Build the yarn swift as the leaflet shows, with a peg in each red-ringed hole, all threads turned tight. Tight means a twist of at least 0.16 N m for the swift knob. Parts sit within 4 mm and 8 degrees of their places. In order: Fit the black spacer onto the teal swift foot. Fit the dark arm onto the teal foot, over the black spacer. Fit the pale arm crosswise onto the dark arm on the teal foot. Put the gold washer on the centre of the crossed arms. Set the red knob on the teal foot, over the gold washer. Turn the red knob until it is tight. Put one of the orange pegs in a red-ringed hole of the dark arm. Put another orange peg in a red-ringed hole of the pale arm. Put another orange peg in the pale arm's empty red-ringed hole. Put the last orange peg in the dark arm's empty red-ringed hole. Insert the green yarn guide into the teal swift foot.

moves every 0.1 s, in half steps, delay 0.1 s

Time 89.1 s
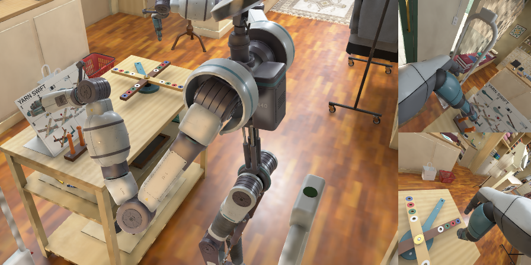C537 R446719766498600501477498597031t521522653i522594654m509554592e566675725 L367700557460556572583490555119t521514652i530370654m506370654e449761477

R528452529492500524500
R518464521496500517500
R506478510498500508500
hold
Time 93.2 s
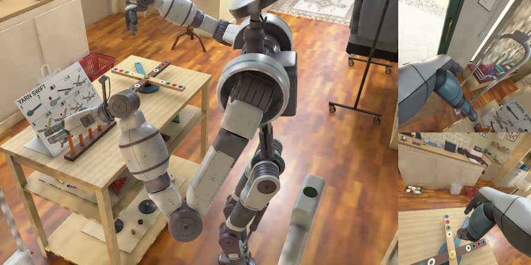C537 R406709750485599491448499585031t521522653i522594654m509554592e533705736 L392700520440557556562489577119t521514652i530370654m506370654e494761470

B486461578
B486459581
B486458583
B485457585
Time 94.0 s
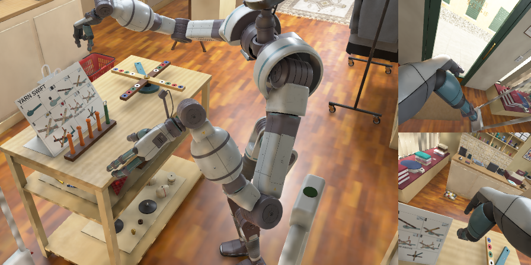C537 R355709692491599485414500551031t521522653i522594654m509554592e469705739 L451700482420557521518489598119t521514652i530370654m506370654e569761489

B486458584
B486459583
B486460581
B486461577
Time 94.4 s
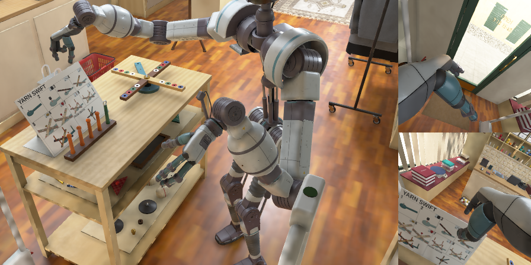C537 R341709656495599484404500529031t521522653i522594654m509554592e441705729 L484700475418557501495489599119t521514652i530370654m506370654e598761509

B487463573
B487465570
B488467566
B488469561
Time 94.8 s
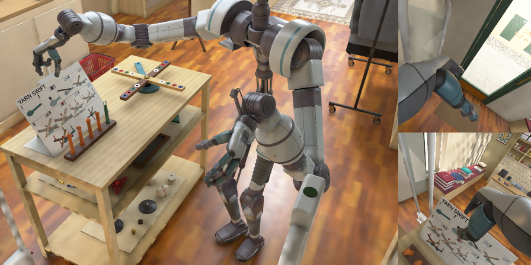C537 R337709627498599483401500511031t521522653i522594654m509554592e425705719 L511700476419557486477490597119t521514652i530370654m506370654e613761526

B490472556
B491475550
B492479544
B492482538
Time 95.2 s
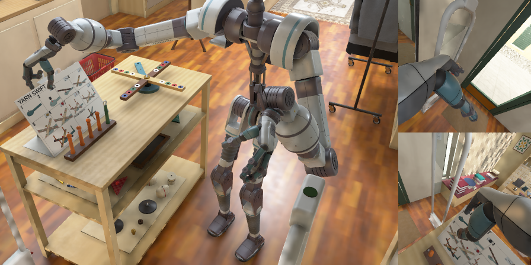C537 R337709601501599483400500494031t521522653i522594654m509554592e409705706 L533700480422557473461490592119t521514652i530370654m506370654e626761547

B493485532
B495487525
B496491518
B498494511
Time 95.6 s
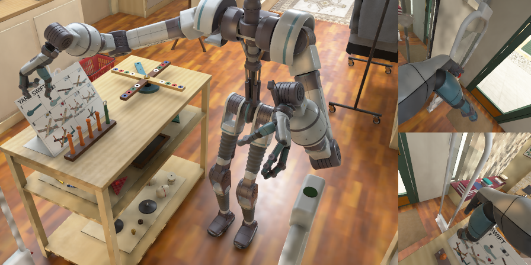C537 R340709585502599483401499484031t521522653i522594654m509554592e401705697 L547700484425557466452490587119t521514652i530370654m506370654e633761561

hold
hold
R502500499
hold
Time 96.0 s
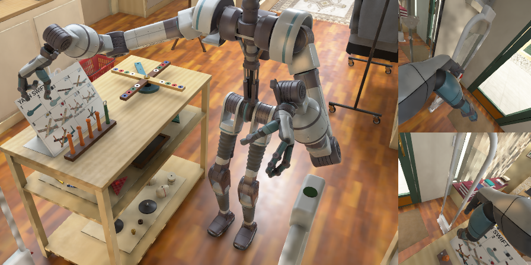C537 R340709583502599483401500483031t521522653i522594654m509554592e400705696 L549700485426557465451490586119t521514652i530370654m506370654e634761562

hold
hold
hold
hold
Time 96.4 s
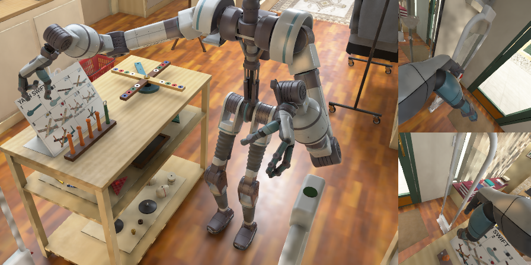C537 R340709583502598483401499483031t521522653i522594654m509554592e400705696 L549700485426557465451490586119t521514652i530370654m506370654e634761562

hold
E492501
E471505
E439510
E405515
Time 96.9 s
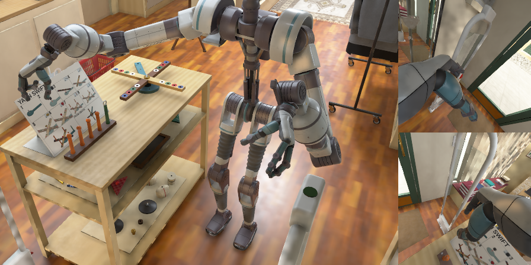C537 R340709583502598483401499483031t521522653i522594654m509554592e400705696 L549700485426557465451490586119t521514652i530370654m506370654e634761562

E375519
E353523
E342525
E342525
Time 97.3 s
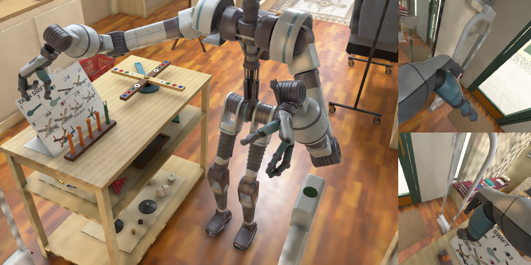C537 R340709583502598483401499483031t521522653i522594654m509554592e400705696 L549700485426557465451490586119t521514652i530370654m506370654e634761562

E353523
E375519
E407514
E443509
